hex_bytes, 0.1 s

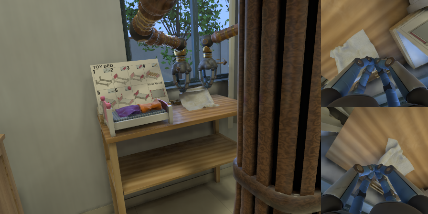R 299 266 1442, 0 100 0, -94 0 -35, 4, tips 0 -9 179, 8 2 179, 1 14 180, -10 -1 179. L 119 268 1374, 0 100 0, -87 0 -50, 0, tips 0 8 179, 10 -2 179, 1 -12 180, -12 2 180. Base. Camera 1144, -2 26 97, 100 8 0

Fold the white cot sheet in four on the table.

7FF7EB7FA800800800FFF800800800800800800800800800800800800800800800800800800FFF800800800800800800800800800800800800800800800
